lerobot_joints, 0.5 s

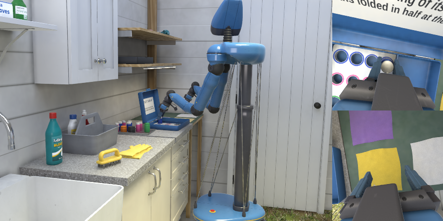R joints 43 10 119 18 -109 -33, 449 -465 112, 44 0 -90, 0 -100 0, 94. L joints -35 23 90 -13 -91 29, 572 -68 65, 43 -2 -90, -5 -100 0, 35. Torso joints 696. Base. Camera -253 2765 538, 26 -96 -14, -96 -26 1
{"right_j1.pos": 42.6, "right_j2.pos": 10.2, "right_j3.pos": 119.3, "right_j4.pos": 18.3, "right_j5.pos": -109.0, "right_j6.pos": -33.4, "right_grip.pos": 100, "left_j1.pos": -35.1, "left_j2.pos": 23.4, "left_j3.pos": 90.4, "left_j4.pos": -13.4, "left_j5.pos": -91.5, "left_j6.pos": 29.3, "left_grip.pos": 37, "t1.pos": 696.4, "forward.pos": 0.0, "left.pos": 0.0, "turn_left.pos": 0.0}

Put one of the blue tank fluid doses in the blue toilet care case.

{"right_j1.pos": 42.5, "right_j2.pos": 10.3, "right_j3.pos": 119.1, "right_j4.pos": 18.3, "right_j5.pos": -109.0, "right_j6.pos": -33.4, "right_grip.pos": 100, "left_j1.pos": -35.1, "left_j2.pos": 23.2, "left_j3.pos": 89.8, "left_j4.pos": -13.3, "left_j5.pos": -90.8, "left_j6.pos": 29.4, "left_grip.pos": 31, "t1.pos": 696.4, "forward.pos": -0.1, "left.pos": 0.2, "turn_left.pos": 0.0}
